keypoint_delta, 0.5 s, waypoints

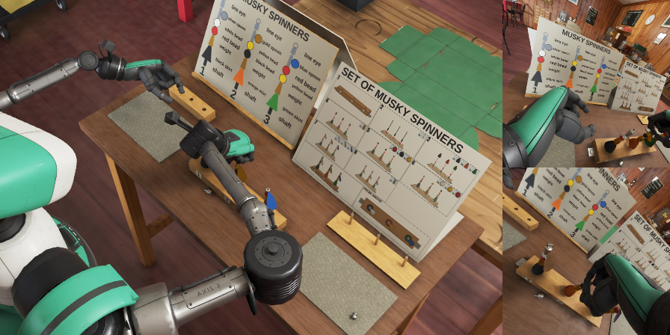R -41 1037 798, 0 100 1, 65 -1 76, 0, tips 17 40 107, 19 52 108, 6 43 74, -10 41 66, -22 39 60. L -189 1003 993, 68 50 -54, -62 0 -78, 14, tips 15 -27 124, 15 -68 126, 6 -43 74, -10 -40 66, -21 -39 60. Base. Camera 1181, 0 80 60, 100 -1 0

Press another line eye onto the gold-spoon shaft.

R506500501t501502498i501496498m500500495r500501496l501501496 L500500500503499503497499496t500500500i500501500m500500500r500500500l500500500 B500500500
